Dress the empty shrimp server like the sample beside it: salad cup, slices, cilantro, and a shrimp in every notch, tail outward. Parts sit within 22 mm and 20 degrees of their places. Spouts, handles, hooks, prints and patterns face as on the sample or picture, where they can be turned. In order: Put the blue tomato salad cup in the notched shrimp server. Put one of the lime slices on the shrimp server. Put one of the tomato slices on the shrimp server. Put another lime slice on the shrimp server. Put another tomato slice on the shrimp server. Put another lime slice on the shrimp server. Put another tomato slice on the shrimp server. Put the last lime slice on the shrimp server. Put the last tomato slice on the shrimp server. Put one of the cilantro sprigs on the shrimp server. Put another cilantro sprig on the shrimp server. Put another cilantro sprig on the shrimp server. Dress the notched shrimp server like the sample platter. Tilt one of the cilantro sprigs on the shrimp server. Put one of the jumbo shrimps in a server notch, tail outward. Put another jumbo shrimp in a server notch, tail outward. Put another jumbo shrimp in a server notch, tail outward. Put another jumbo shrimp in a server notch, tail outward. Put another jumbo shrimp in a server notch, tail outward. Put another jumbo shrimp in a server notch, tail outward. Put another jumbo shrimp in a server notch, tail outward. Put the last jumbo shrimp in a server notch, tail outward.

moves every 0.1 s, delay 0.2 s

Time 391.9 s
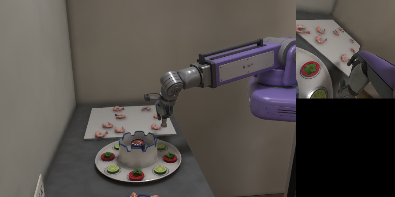C518 R510613517501600500487500599022t516519606i517576606m506536587r492531578l482533570e540559499

R490506568501510500500t500504499i500495500
R489506568501510500500t500502499
R489506568501509500500t500503500
R489506568501509501500t500500499i500498499
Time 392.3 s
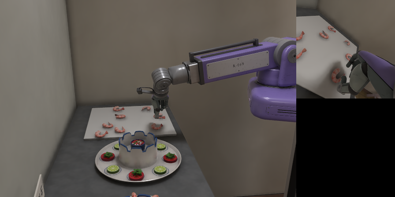C518 R505616543501600500500500600012t517525604i517569606m506536587r492531578l482533570e533561519

R489506569501509501500t500503499i501495498m500499497r500499497l501499499
R489506570501509501500t500501500i500500499m500501500r499500500l500500501
R489506568501508500500t500502500i500498499m500500499r500500499l501500500
R490506567501507500500t500500501i499502501m500501502r500501501l500501501
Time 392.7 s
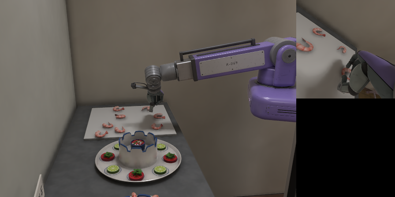C518 R501619570500600499512501599008t517528603i518565604m506535585r492531577l482532569e526564540

R490506562501506500500
R492505554501505501500l500500501
R493505542i500501500
R496506530501502500500
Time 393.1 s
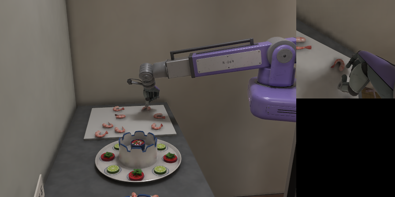C518 R497621594500600499521501598009t517528604i518567605m506536587r492532578l482533570e519566560

R497505518
R499503509
hold
hold
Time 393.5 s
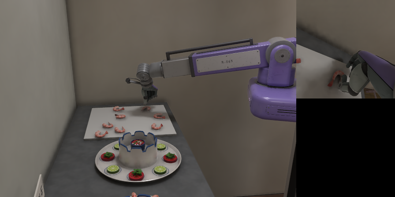C518 R495623602500600500522500597009t517528604i518568605m506536587r492532578l482532571e516568567

hold
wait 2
R500506500
R500512500500499500500
R500516500
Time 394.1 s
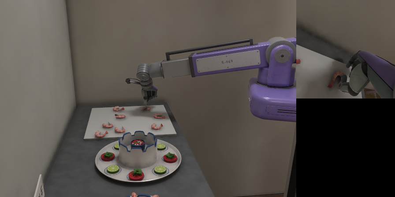C518 R495624602500600500522500597009t517528604i518568605m506536587r492532578l482532571e516569567

R500515500500499501500
R500513500
R501510501
hold
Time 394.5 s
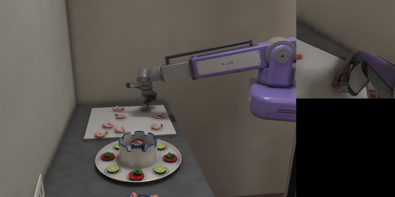C518 R495630602500600500521500598009t517528604i518568605m506536587r492532578l482532571e517574567

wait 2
Rt500504500i500498501
Rt500505500i500496501
Ri500496500
Ri500496500
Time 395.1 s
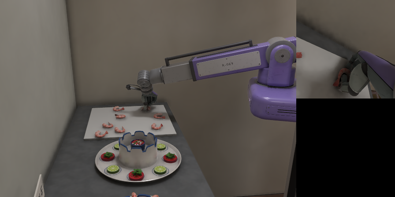C518 R495631602500600500521500598007t517529604i518567605m506536587r492532578l482532571e517575567

Ri500501500
Rt501502499
Rt501503499
hold
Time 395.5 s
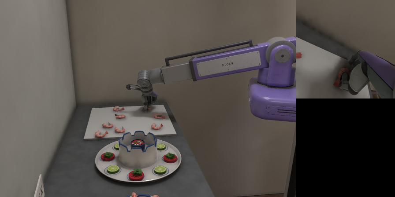C518 R495631602500600500521500598003t517533604i518565604m506536587r492532578l482532571e517575567

Rt500503500
Rt500503500
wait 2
Rt500502500
hold
Rt500502500
Rt500500499i500498500m500500499r500499499l501500500
Rt500502498i500496499m500498496r500499496l501499497
Rl502499496
Rt501503498m500498496r500499496
Rm500498496r500499496l502499496
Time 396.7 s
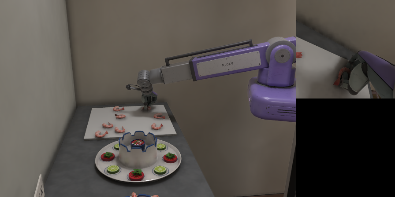C518 R495631602500600500521500598000t517536603i518564604m506536585r492531577l482532569e517575567

Rm500498496r500499496l501499496
Rm500499496r500499496l501499496
Ri500497499m500499496r500499496l501500497
Rm500499496r500499496
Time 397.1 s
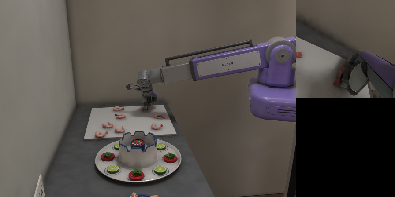C518 R495631602500600500521500598000t517536603i518564604m506533578r492529571l483530562e517575567

Rm500499496r500499496l501501498
hold
R501496500m500500497r500500496l500501499
R500492499
R500484494500499500500
R499477486500497500500t500503499r499500497
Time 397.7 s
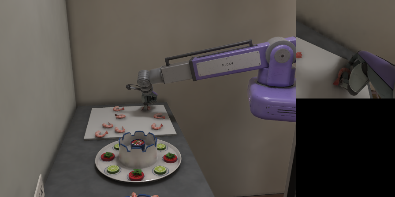C518 R495630602500600500521500598000t518536603i518563604m507532574r492529567l483531559e517574567

R498471470500493500500i501497499
R497470455499490500500t500503499
R496470445499486500500r500501498
R495471440500484500500i500497499
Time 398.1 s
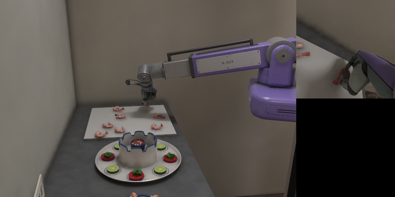C518 R494619589500600500511500599000t518537603i519562604m507532573r492529566l483531559e519565558

R494474438500481500500t500504498
R494476436500479500500
R494481435499478500500
R494484433499477500500
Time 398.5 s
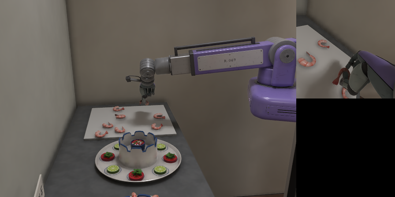C518 R491609564500600501485499599000t518537603i518562604m507532573r492530566l483531559e524557539

R494489433499476500500
R494493433499475500500
R494497433499475500500
R494498433499475500500
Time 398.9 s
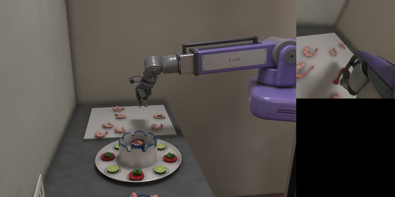C518 R489605541500600501458499591000t517537603i518562604m507532573r492530566l483531559e529553520

R494499432499474500500
R494499433499475501500
R493500432499475501500
R493500432499477500500
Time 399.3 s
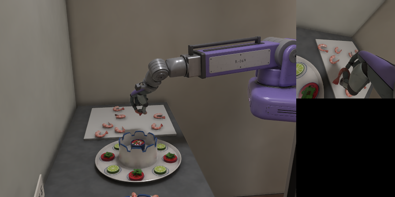C518 R487605514500600501430499572000t517537603i518562604m507532573r492530566l483531559e533553504

R493499431499477500500
R494499432498479500500
R494499435498481500500
R494500436499483500500
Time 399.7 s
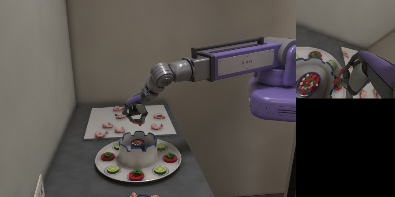C518 R484605488500600501412500548000t517537603i518562604m507532573r492530566l483531559e534553488

R494500444499486500500
R495501453499489500500
R496502464499492500500
R498504475499495501500
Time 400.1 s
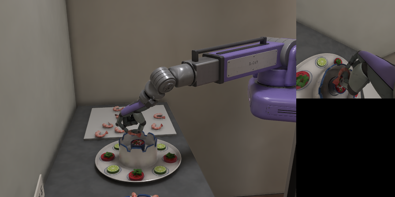C518 R482605463500600501404500529000t517537603i518562604m507532573r492530566l483531559e532553473

R499503488
hold
R500499500
hold
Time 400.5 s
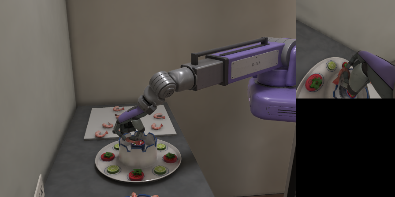C518 R481606458500600500403500526000t517537603i518562604m507532573r492530566l483531559e531554469

hold
R500505500500496500500
R500511500500493500500
R501513500500494500500
R501511500
R501506501
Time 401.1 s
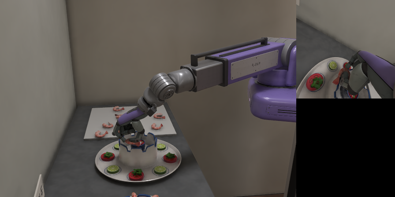C518 R481610458500600500402500520000t517537603i518562604m507532573r492530566l483531559e531557470

hold
hold
hold
Rt500503499i500498499
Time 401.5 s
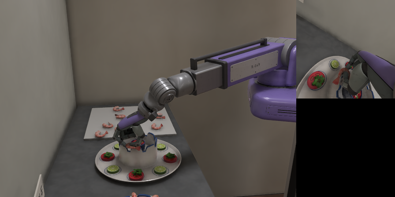C518 R481612458500600500402500519000t517537603i518562604m507532573r492530566l483531559e531558470

Rt500501500i500499500r500500499l501500500
Rt500499500i500501500r500500499l499500500
Rr499500500l500500501
Rt500499500i500501500r499500500l500500501
Rt500498500i500501500r500500501l501500500
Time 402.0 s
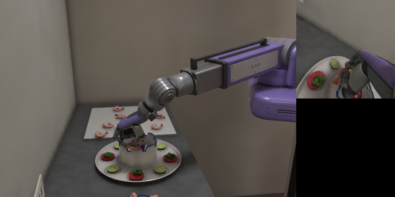C518 R481612458500600500402500519000t517536604i518563604m507532573r492530566l482531558e531558470

Rt500496500i499503501r501500500
Rt500493501i499505501m500501503r500500503l501500503
Rm500502507r499501507l500500505
Rt500496500i500502500m500501506r499501507l500499507
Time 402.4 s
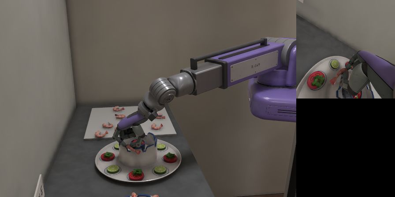C518 R481612458500600500402500519002t517532604i518566605m507532574r492530567l483531559e531558470

Rm500501503r499501507l500500506
Rt500499499m500501503l500500505
Rt500499500m500501503r500501503
Rm500501503r500501502l500501502
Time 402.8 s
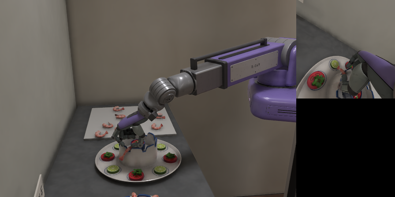C518 R481612458500600500402500519007t518529604i518568605m507534579r491530575l482530566e531558470

Rm500501503l500501502
R501497500m500501503
R501494500500499500500m500501503l500501502
R500489500500496500500m500501503
R500485501500492500500
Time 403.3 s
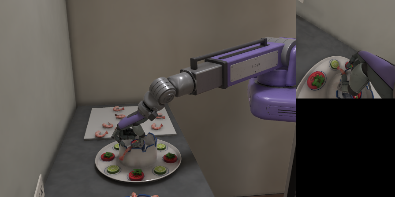C518 R481610458500600500402500518009t518528604i518568605m507535585r491532578l482532570e531558470

R500486501501482500500
R500490500501472500500
R500494498501465500500
R499496496501463500500
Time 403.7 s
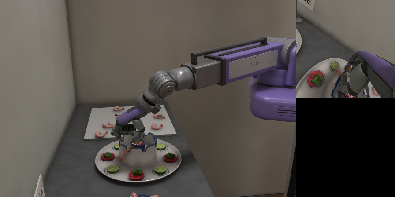C518 R481606458500600501400500497009t518528604i518568605m507536586r491532578l482532570e531554475

R499498496501462501500
R498498496500462501500
R499499497500461501500
R499499497500461501500
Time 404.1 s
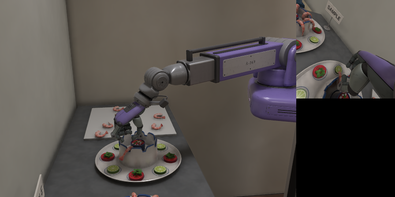C518 R481606456499600503414500449009t518528604i518568605m507536586r491532578l482532570e526553483

R499499497500461501500
R499499496500461501500
R499500497500461501500
R500502497500461501500
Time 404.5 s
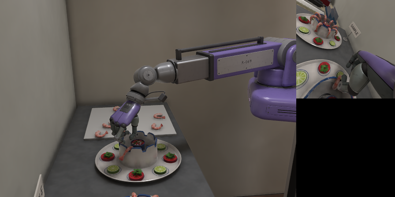C518 R480605454495600502452500412009t518528604i518568605m507536586r491532578l482532570e516553489

R500502498500461501500
R500503498500461500500
R500503499500461500500
R500504499500461501500
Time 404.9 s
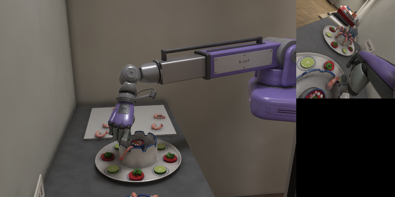C518 R480606453493600500502500400009t518528604i518568605m507536586r491532578l482532570e503554489

R500504499500462501500
R500504499500462500500
R500504500500462500500
R500505500500463500500
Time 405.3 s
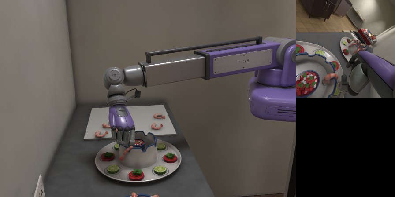C518 R479608452492600495551500414009t518528604i518568605m507536586r491532578l482532570e490556485

R500505500500467500500
R500504500500472500500
R501503500500479500500
R501502500500485500500
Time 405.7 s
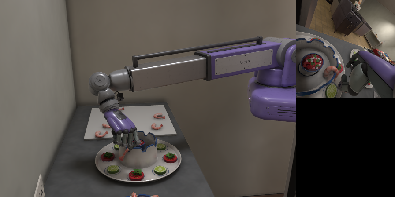C518 R479610452494599491584500445009t518528604i518568605m507536586r491532578l482532570e480557477

R501501500500492500500
hold
R501499501
R501499501500500500500
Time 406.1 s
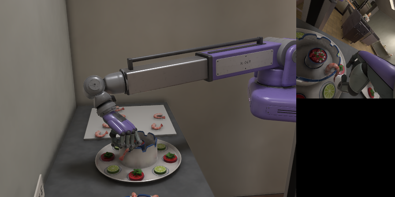C518 R479611452496599491590500457009t518528604i518568605m507536586r491532578l482532570e478558474

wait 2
R501506506
R500514511500499500500t500503499i500497499r500499499l501500500
R500518510t500501500i500499500r500499500l501501501
R501516505t500502500i500499500
R501508502t500504499i500496499m500499498r500499497l501500499
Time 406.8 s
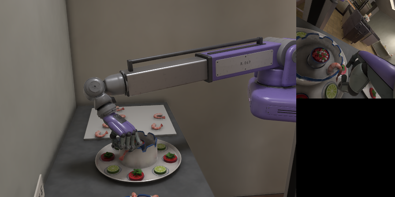C518 R479615454496599491591500458007t518529604i518567605m507536586r491531578l482532570e478563476

R501502501t500499500i500499500m500500501r500500499l500500501
Rt500502499i500496499m500500499r500500498l500500499
Rt500498501i500502501m499501502r500501501l500501501
hold
